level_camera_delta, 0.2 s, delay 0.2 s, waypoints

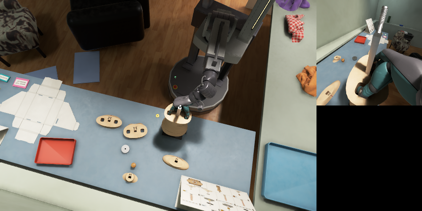R 107 1110 349, -12 88 -46, -97 -1 25, 52, tips 16 -2 122, 15 95 121, 7 34 77, -8 29 70, -18 30 62. Base. Camera 2178, 0 94 34, 100 0 0

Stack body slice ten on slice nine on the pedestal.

R502484508500500500498t499504501i500497501m500503509r499502508l500502509 B500500500
